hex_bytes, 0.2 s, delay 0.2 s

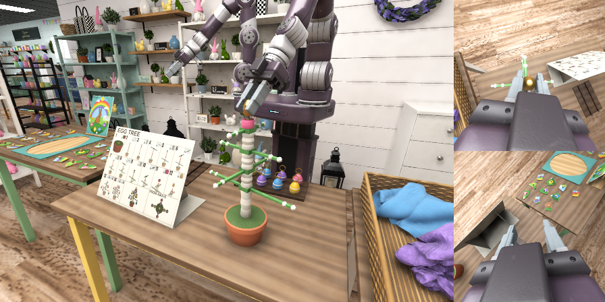R -284 43 1152, -71 67 -24, -32 -1 95, 56. L 49 104 565, -53 77 -35, -56 -1 83, 27. Base. Camera 1269, 0 36 93, 100 1 0

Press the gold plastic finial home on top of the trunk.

8008008008008008006677EA801829800800800D04800800800
